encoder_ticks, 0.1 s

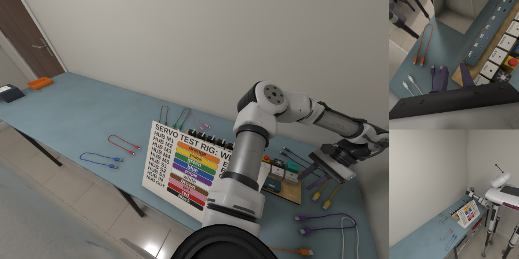R joints -10 107 111 87 -126 -102 -23, 635 -206 134, -44 38 -82, 71 70 -6, 28. Torso joints 670. Base. Camera 243 36 644, 63 31 -71, 44 -90 0
1939,3264,3309,3036,611,889,1782,28,670,0,0,2048

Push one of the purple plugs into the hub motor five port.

2034,3256,3380,3013,598,900,1805,28,671,0,0,2048
